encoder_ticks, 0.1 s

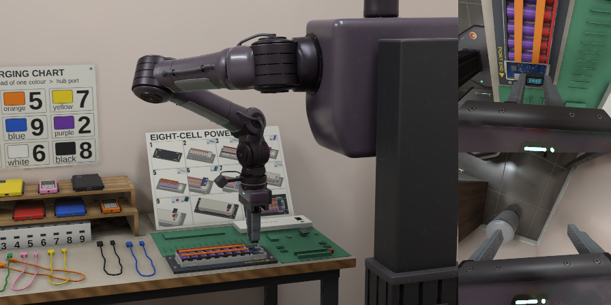R joints 29 5 13 87 -4 -116 54, 559 -332 174, 0 0 -100, 90 44 0, 110. L joints 83 47 -115 115 -65 -17 65, 360 183 56, 0 0 -100, 100 -1 0, 29. Torso joints 798. Base. Camera -1245 680 576, 95 -26 -18, -26 -96 -1
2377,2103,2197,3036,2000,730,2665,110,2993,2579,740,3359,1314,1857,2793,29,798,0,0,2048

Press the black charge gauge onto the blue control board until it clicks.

2378,2103,2196,3034,2000,732,2666,110,2979,2595,729,3362,1332,1840,2774,18,798,0,0,2048
